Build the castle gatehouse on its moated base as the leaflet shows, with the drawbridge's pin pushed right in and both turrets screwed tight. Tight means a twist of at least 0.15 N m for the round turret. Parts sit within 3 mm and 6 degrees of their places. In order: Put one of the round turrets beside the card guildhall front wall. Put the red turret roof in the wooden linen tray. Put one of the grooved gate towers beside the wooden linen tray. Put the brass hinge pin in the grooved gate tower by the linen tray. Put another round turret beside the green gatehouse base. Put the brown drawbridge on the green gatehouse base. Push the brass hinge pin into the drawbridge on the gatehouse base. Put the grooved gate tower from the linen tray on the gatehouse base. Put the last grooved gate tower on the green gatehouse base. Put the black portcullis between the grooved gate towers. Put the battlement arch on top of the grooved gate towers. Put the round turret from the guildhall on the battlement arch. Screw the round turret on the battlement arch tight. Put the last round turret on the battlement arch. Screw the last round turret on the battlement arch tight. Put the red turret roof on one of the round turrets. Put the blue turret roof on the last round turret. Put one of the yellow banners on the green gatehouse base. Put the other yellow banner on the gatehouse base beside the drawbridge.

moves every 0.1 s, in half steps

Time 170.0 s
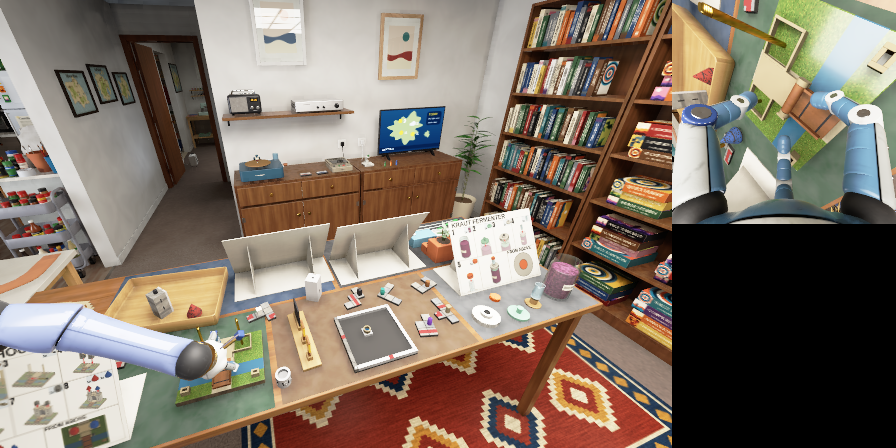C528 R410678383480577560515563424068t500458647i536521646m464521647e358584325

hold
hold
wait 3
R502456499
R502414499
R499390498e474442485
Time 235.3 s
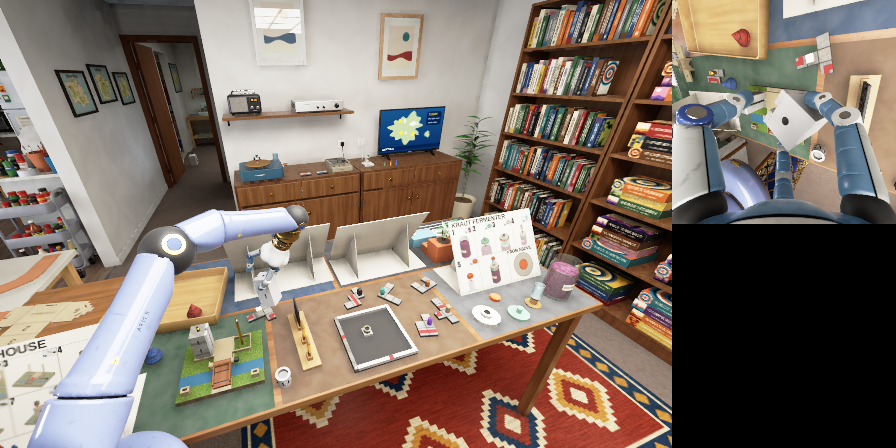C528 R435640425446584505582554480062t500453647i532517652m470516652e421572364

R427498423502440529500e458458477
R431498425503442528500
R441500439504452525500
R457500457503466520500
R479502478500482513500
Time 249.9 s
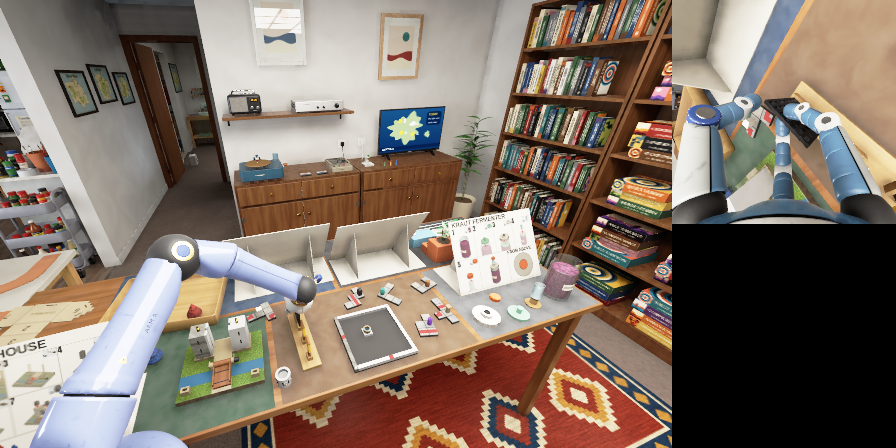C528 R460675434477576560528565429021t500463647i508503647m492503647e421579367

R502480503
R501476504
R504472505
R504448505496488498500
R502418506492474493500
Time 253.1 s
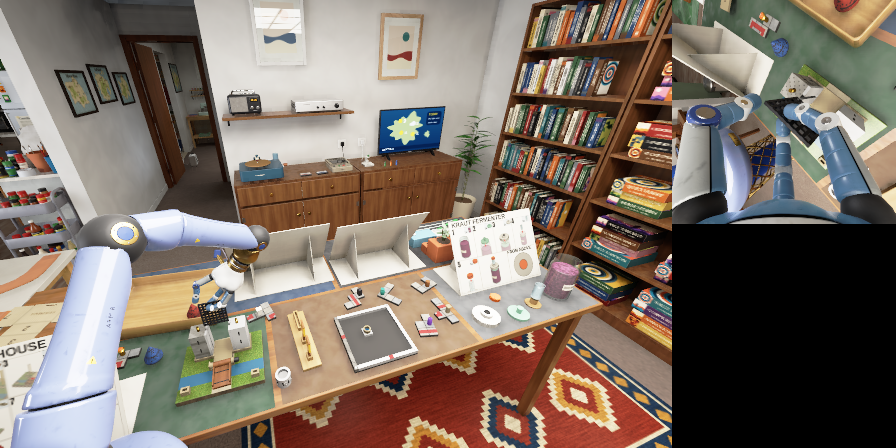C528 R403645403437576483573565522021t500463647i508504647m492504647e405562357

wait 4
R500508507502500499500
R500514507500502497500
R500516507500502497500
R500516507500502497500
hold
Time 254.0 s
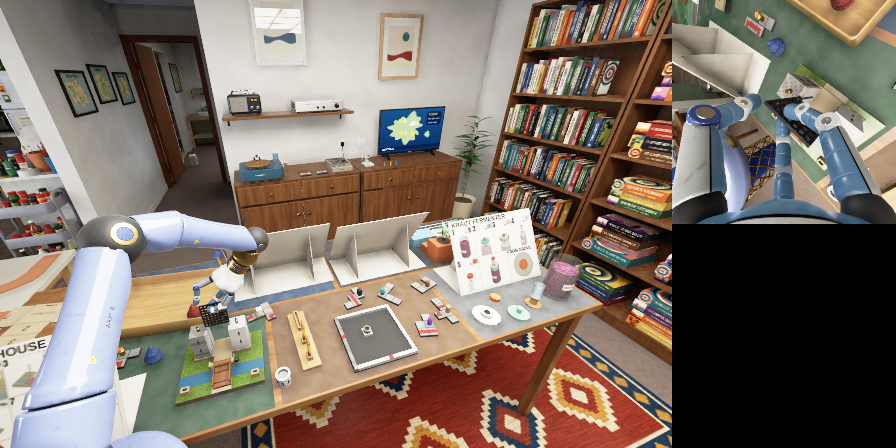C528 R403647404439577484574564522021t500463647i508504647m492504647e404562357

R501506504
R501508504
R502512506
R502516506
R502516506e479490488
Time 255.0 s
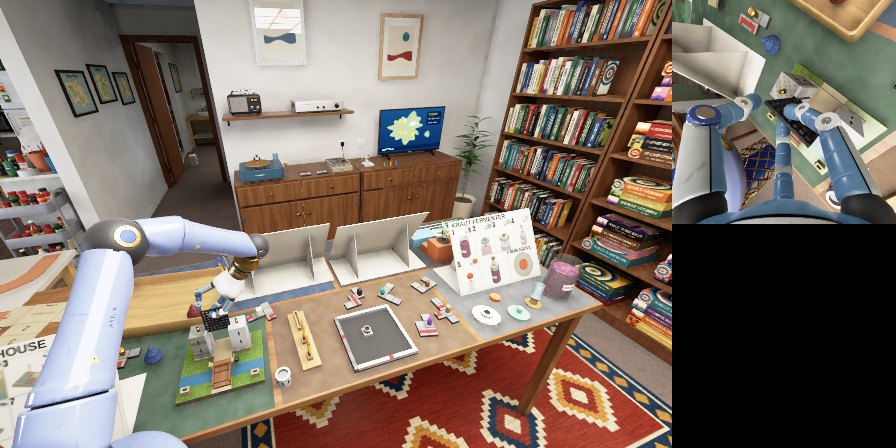C528 R402652404439577484574563522021t500463647i508504647m492504647e403565359

R501502504
hold
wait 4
R502528506
R502554506
R502566506
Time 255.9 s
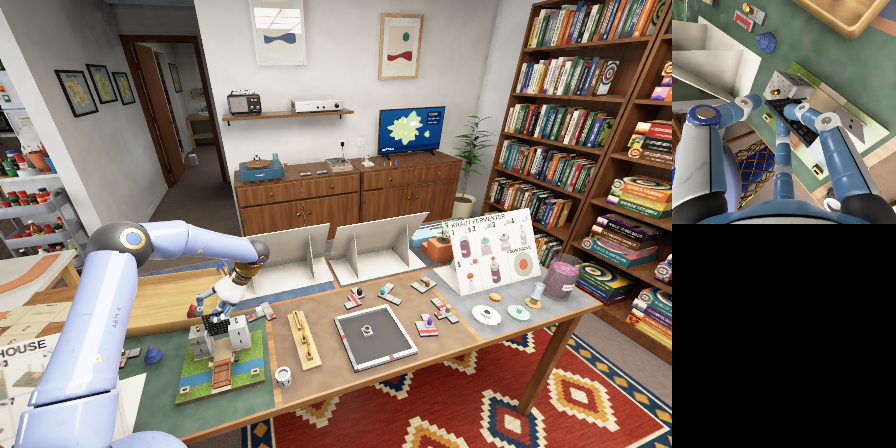C528 R402659404439577484574564522021t500463647i508504647m492504647e404568361

R501564504
R502558503
R501550504
R502536506
R504524505
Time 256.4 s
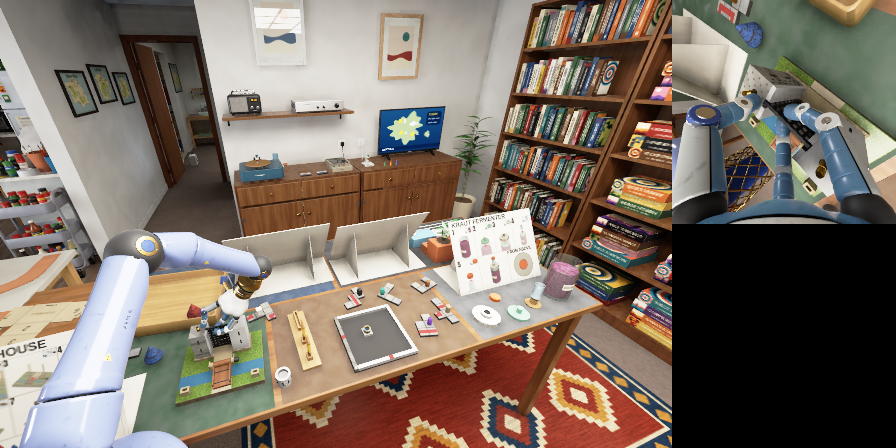C528 R402671404439577484574564521021t500463647i508504647m491504647e404574365

R504514505
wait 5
Ri496500498m505500498
Ri499500500m501500500
Rt500499500i501501500m499501500
R501504504t500498500i501501500m499502500
Rt500497500i502502500m498502500
Rt500496500i503502500m498502500
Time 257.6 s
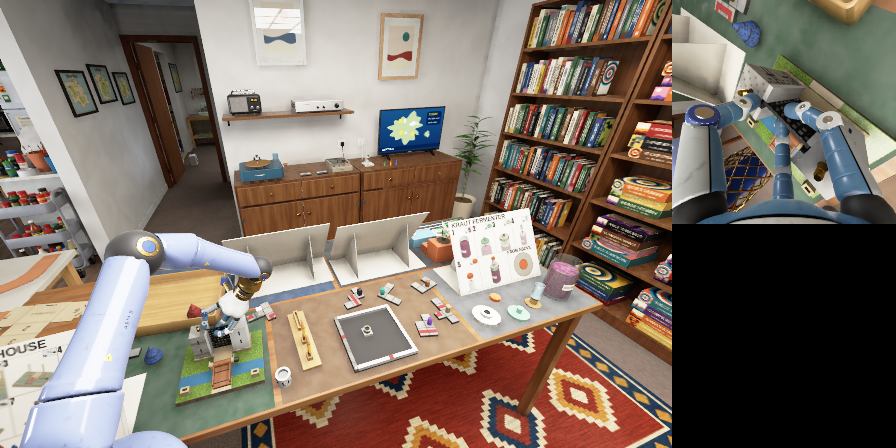C528 R402671404439577484574563522024t500461647i510504647m490504647e405575365

Rt500492500i511508500m488508500
Rt500490500i517511500m482512500
Rt500493500i519513500m481513500
Rt500498500
hold
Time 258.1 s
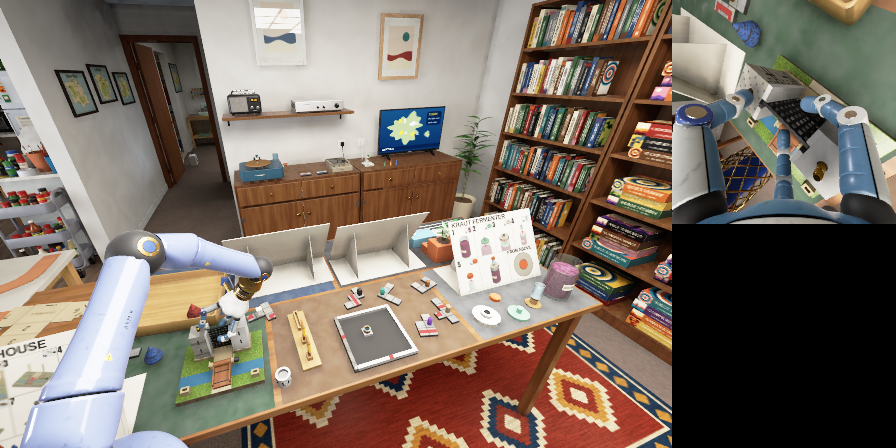C528 R403671404439577484574563521059t500453647i528516647m471517647e405575365

hold
hold
Rt500498500
hold
hold
hold
hold
Rt500497501
hold
hold
Rt500497500
hold
Rt500496500
Rt500496500
hold
hold
hold
Rt500496500
hold
Rt500495500
hold
hold
hold
hold
hold
Rt500495500
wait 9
Rt500495501
hold
hold
hold
Rt500494500
hold
hold
hold
R498494504
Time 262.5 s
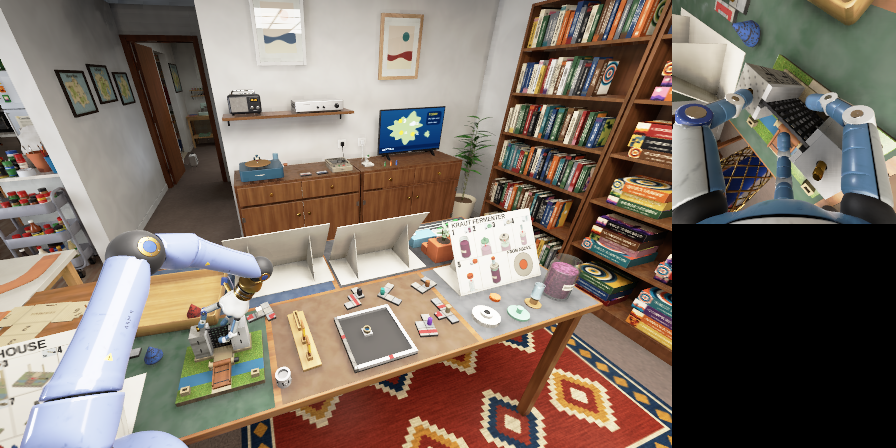C528 R403671404439577484574563521064t500452647i531518647m468518647e405575365

R498478504e476468478
R501466504
R502462503t500502500
R504472505t500507500
R501486504t500509500
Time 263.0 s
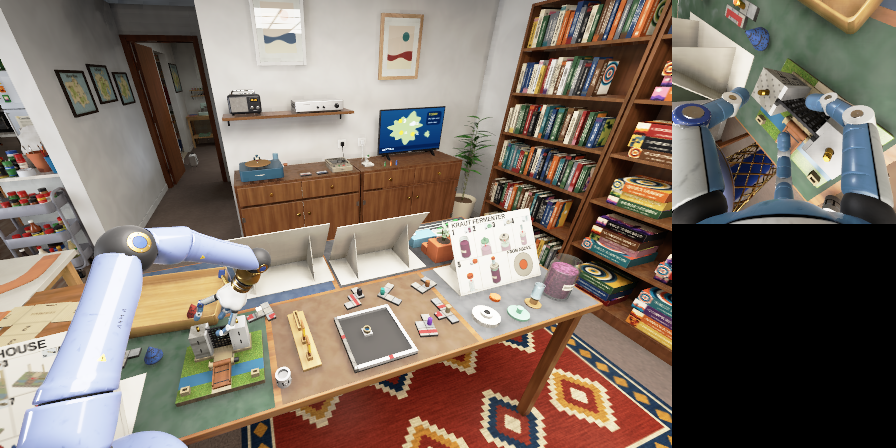C528 R402663404439577484574563522066t500450647i531518647m468518647e404571363

Rt500507500
Rt500506500
Rt500505500
Rt500505500
Rt500505500
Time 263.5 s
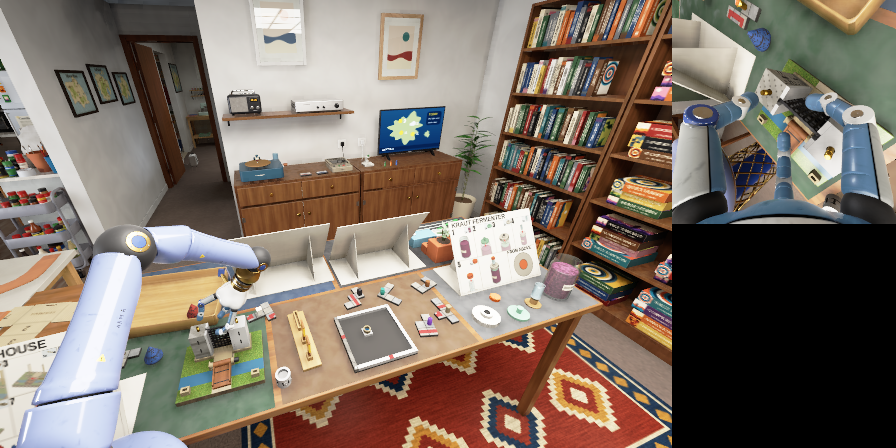C528 R402663404439577484574563522060t500460647i531518647m468518647e404570362

hold
hold
hold
R502482506
R502456506
R502428503
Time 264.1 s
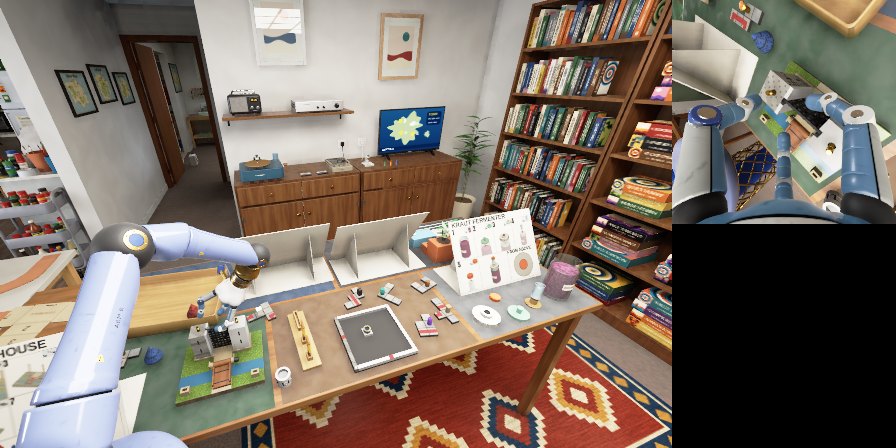C528 R402658404439577484574563522057t500463647i531518647m468518647e404568361

R502408503
R501398504e482436446
R502398506
R502398506
R502400506
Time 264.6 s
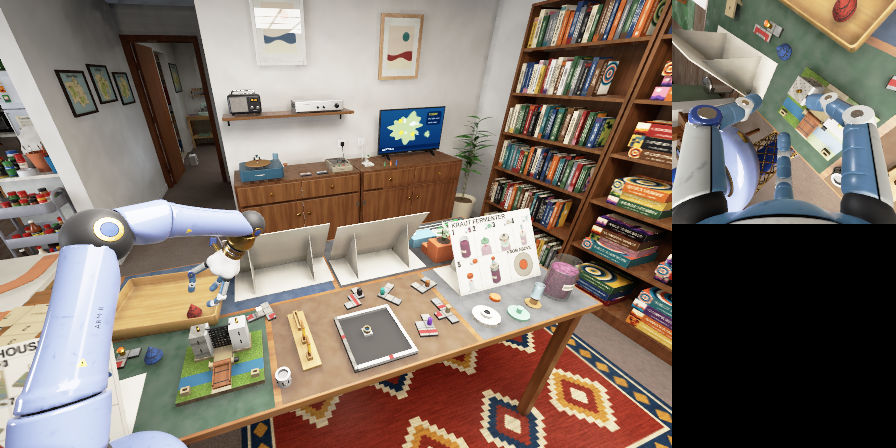C528 R402632404439578484575563522057t500463647i531518647m468518647e404556352

R501416504
R502440506
R503470508498502501500
hold
hold
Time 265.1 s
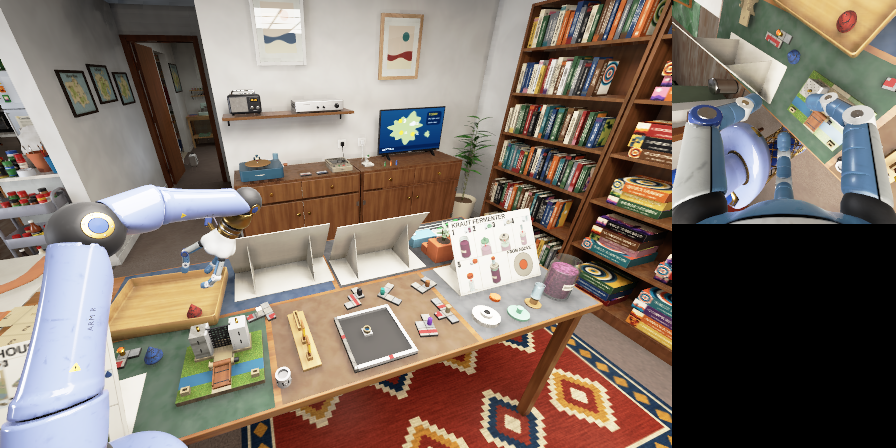C528 R402618404439577484575563521057t500463647i531518647m468518647e405552348

hold
hold
hold
B500503500
B500509500
B500517500
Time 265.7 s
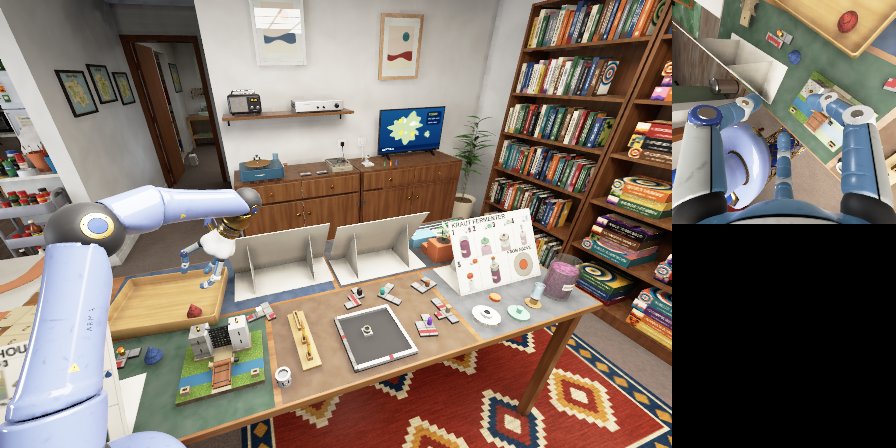C528 R401618403438577484574564521057t500463647i531518647m468518647e404552348

B500524500
R501502504 B501530500
B501535500
B501541500
B500546501
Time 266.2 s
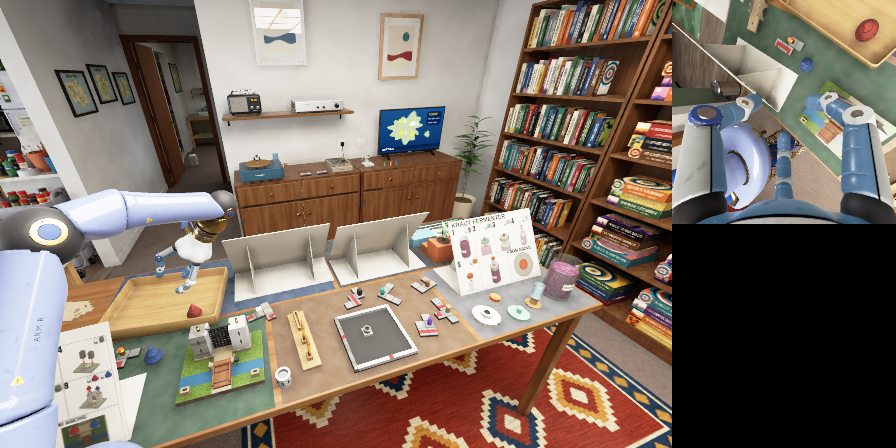C528 R386618398438577484574564521057t500463647i531518647m468518647e388552343

B501550501
B501553500
B501555500
B501557500
B501557500
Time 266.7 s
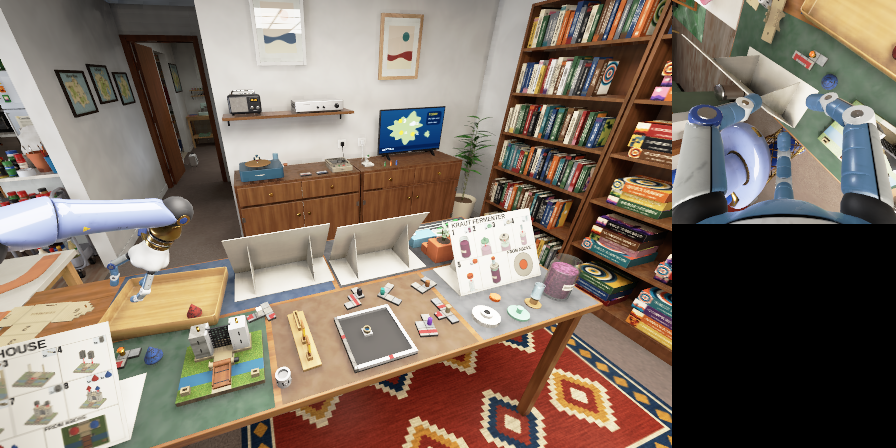C528 R361619393438577484574564521057t500463647i531518647m468518647e361551334

B501556500
B500556501
B501553500
B501550500
B501546501
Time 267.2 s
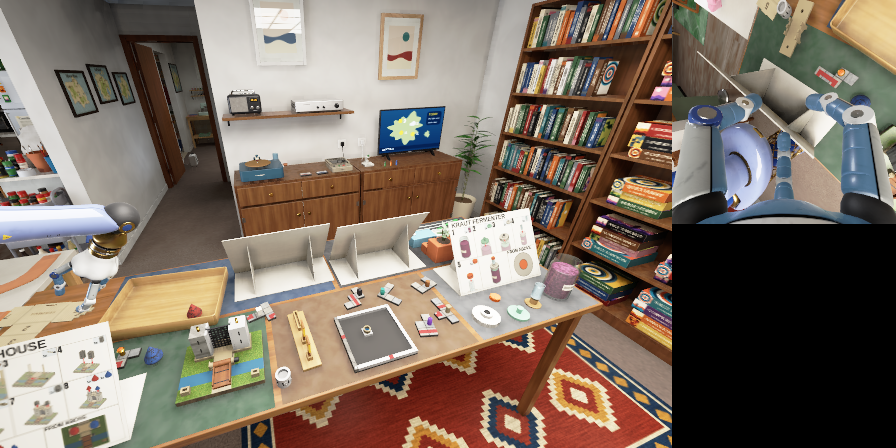C528 R332618383439577484574563521057t500463647i531518647m468518647e333550323

B500541501
B500535500
B501529500
B501524500
B500517500
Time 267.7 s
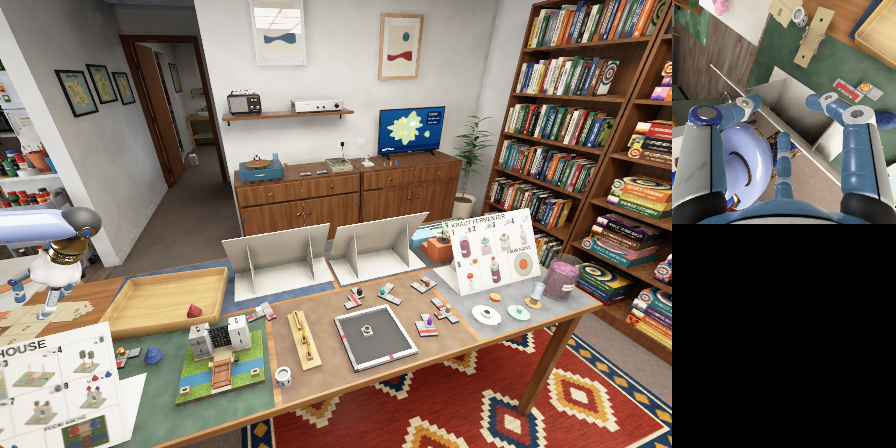C528 R315618377439577484574563521057t500463647i531518647m468518647e316550318

B500509500
hold
hold
hold
hold
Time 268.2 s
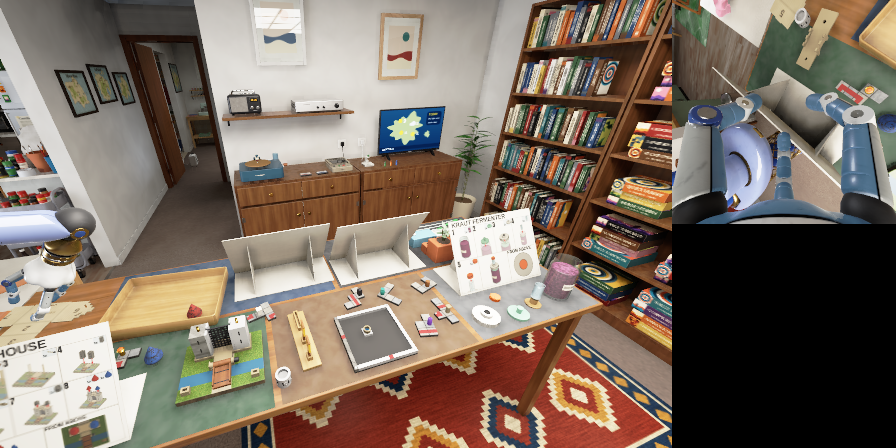C528 R313618377439577484574563521057t500463647i531518647m468518647e314550317

R488514504498510494500t500496500i504502500m496502500
R472532509493522488500t500490500i509505500m491505500
R450550513491536482500t500488500i510506500m490506500
R438564517490546477500
R434570519491552474500
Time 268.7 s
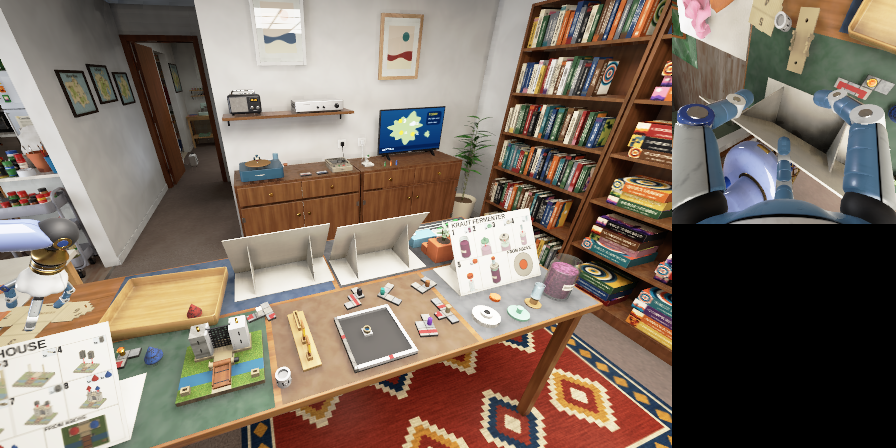C528 R304628380445583492584555499078t500452647i540524647m459524647e306549315

R433570521492556476500
R433570521494558479500
R432570519497558480500e426518478
R430572520498558481500
R428572521500558483500
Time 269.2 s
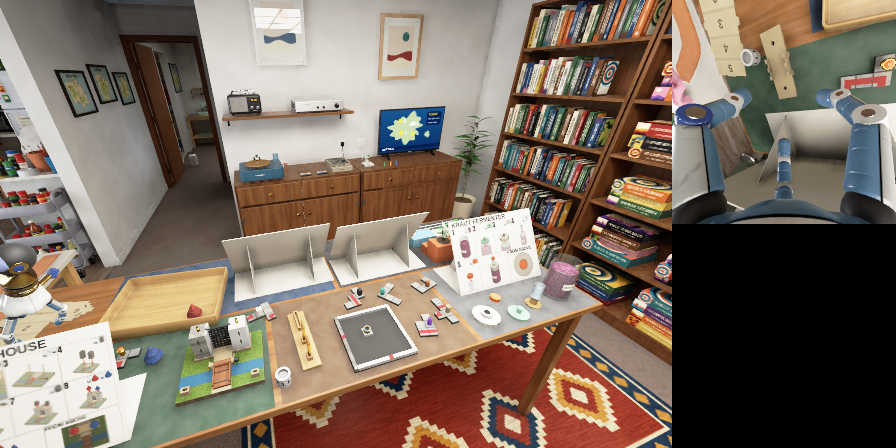C528 R287647385462592510580538453081t500451647i542525647m458524647e288553310

R433570521502558486500
R434568519503558488500
R432570519507560490500
R430574520508558491500
R443564518508548494500
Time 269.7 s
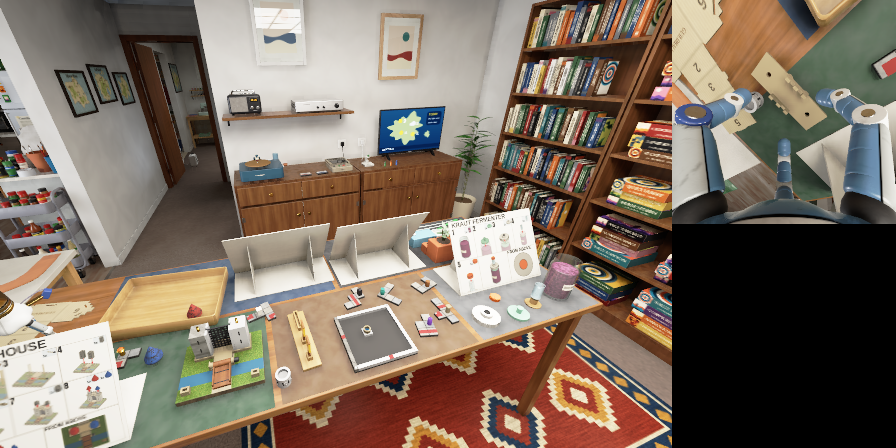C528 R270666390481595526549532419082t500451647i542525647m458525647e269566305

R460546513508534497500
R479522506506518498500
R493508500
hold
hold
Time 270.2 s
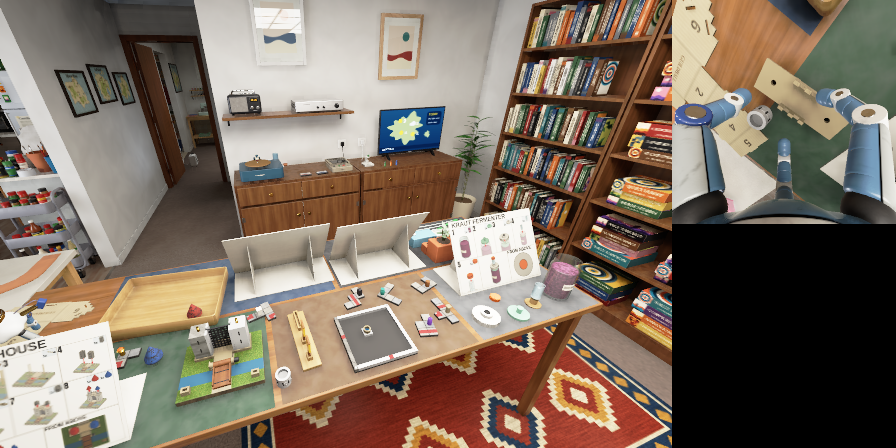C528 R265673392487594531535534413082t500451647i542525647m458525647e263572303

hold
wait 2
R499498498
R498496497
R498496497500502500500
hold
